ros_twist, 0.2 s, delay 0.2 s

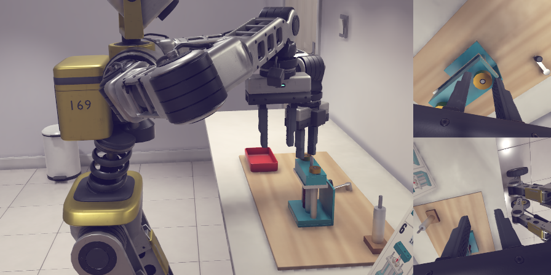R 317 -266 293, 0 0 -100, -100 0 0, 37. L 449 35 164, 0 0 -100, 81 58 0, 33. Base. Camera 140 -1178 581, 5 96 -29, 100 -6 -3

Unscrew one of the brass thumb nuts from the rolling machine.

right_twist: {linear: {x: 0.000, y: 0.000, z: 0.000}, angular: {x: 0.00, y: 0.00, z: 0.00}}
right_gripper: {position: 0.037}
left_twist: {linear: {x: 0.001, y: 0.001, z: -0.003}, angular: {x: 0.00, y: 0.00, z: 0.00}}
left_gripper: {position: 0.000}
cmd_vel: {linear: {x: 0.000, y: 0.000}, angular: {z: 0.00}}
